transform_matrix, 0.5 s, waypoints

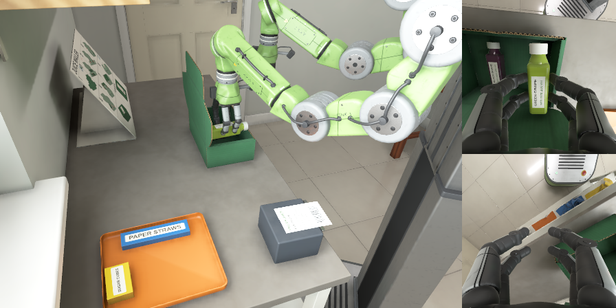R 432 -286 1009, 0 0 -100, -3 100 0, 30, tips 19 -23 147, 18 23 146, -18 23 147, -18 -23 147. L 499 -26 976, -2 1 -100, -60 80 2, 28, tips 19 21 147, 18 -24 147, -18 -23 146, -18 22 146. Base. Camera 276 805 1506, 19 -78 -59, -96 -26 3
right matrix: -0.999 -0.031 -0.004 0.432 -0.031 1.000 -0.001 -0.286 0.004 -0.001 -1.000 1.009; gripper: 0.030; thumb: 0.019 -0.023 0.147; index: 0.018 0.023 0.146; middle: -0.018 0.023 0.147; ring: -0.018 -0.023 0.147
left matrix: -0.799 -0.602 -0.015 0.499 -0.602 0.799 0.011 -0.026 0.005 0.018 -1.000 0.976; gripper: 0.028; thumb: 0.019 0.021 0.147; index: 0.018 -0.024 0.147; middle: -0.018 -0.023 0.146; ring: -0.018 0.022 0.146
base: 0.000 0.000 0.000

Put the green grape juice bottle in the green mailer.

right matrix: -1.000 -0.031 -0.002 0.431 -0.031 0.999 0.005 -0.286 0.002 0.005 -1.000 1.010; index: 0.018 0.023 0.147
left matrix: -0.803 -0.596 -0.004 0.528 -0.596 0.803 0.000 -0.062 0.003 0.002 -1.000 0.917; gripper: 0.014; thumb: 0.019 0.007 0.142; index: 0.018 -0.005 0.140; middle: -0.018 -0.005 0.140; ring: -0.018 0.006 0.141
base: 0.000 -0.001 0.000
